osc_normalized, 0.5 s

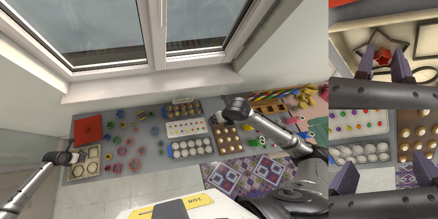R 320 -340 236, 0 0 -100, 0 -100 0, 94. L 307 546 23, 1 -1 -100, -33 -94 1, 31. Head -12 69. Camera 215 -11 839, 35 -7 -93, -20 -98 0

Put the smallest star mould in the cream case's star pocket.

[0.000, 0.000, 0.000, 0.000, 0.000, 0.000, -1.00, 0.022, -0.085, 0.161, 0.000, -0.001, 0.013, 0.32, 0.000, 0.000]
